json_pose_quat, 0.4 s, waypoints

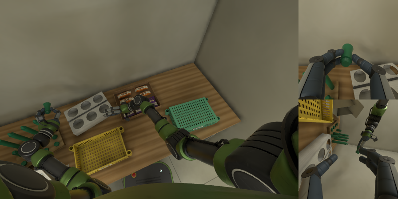R 483 203 194, -17 98 -2, -26 -3 97, 53, tips 0 -36 145, 12 34 147, -12 34 147. L 503 499 294, 91 36 -18, 32 -92 -22, 18, tips 0 16 144, 12 -19 146, -12 -19 146. Base. Camera 100 -8 973, 50 -7 -86, -14 -99 0
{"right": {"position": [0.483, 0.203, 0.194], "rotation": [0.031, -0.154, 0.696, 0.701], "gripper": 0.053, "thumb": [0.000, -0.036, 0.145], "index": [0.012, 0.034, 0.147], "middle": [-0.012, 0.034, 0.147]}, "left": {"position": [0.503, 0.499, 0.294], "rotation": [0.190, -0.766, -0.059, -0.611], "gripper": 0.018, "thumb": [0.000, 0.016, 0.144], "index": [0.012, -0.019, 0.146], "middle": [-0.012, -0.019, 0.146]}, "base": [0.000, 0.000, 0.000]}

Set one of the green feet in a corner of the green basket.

{"right": {"position": [0.483, 0.219, 0.191], "rotation": [0.032, -0.149, 0.692, 0.706], "index": [0.012, 0.035, 0.147], "middle": [-0.012, 0.035, 0.147]}, "left": {"position": [0.525, 0.446, 0.293], "rotation": [0.227, -0.596, 0.280, -0.718], "gripper": 0.003, "thumb": [0.000, -0.004, 0.135], "index": [0.012, -0.002, 0.139], "middle": [-0.012, -0.002, 0.139]}}
